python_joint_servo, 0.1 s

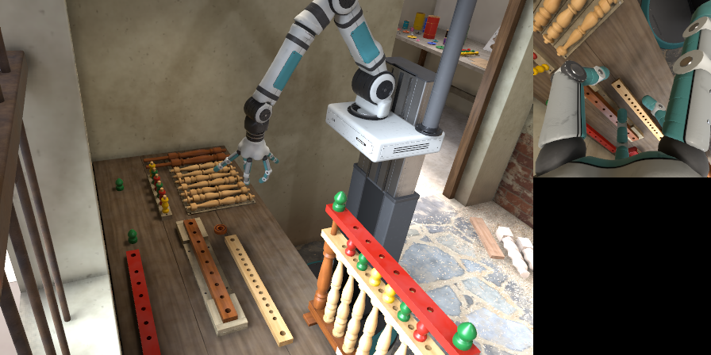R joints -4 29 121 -12 31 -76, 501 4 234, 0 -10 -99, -1 99 -10, 70, tips 0 -43 147, 111 -36 131, 25 35 147, -25 35 146, -113 -37 129. Torso joints 866. Base. Camera 992 1173 1004, -36 -77 -52, -92 38 7
arm.servo_j([-0.066, 0.507, 2.114, -0.204, 0.536, -1.334])
arm.gripper.move(0.070)
arm.move_thumb(0.000, -0.043, 0.147)
arm.move_index(0.111, -0.036, 0.131)
arm.move_middle(0.025, 0.035, 0.147)
arm.move_ring(-0.025, 0.035, 0.146)
arm.move_little(-0.113, -0.037, 0.129)
torso.move(0.866)
base.move(0.000, 0.000, 0.000)

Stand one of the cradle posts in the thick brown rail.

arm.servo_j([-0.067, 0.508, 2.114, -0.205, 0.536, -1.333])
arm.move_index(0.113, -0.036, 0.129)
base.move(-0.026, -0.046, 0.002)
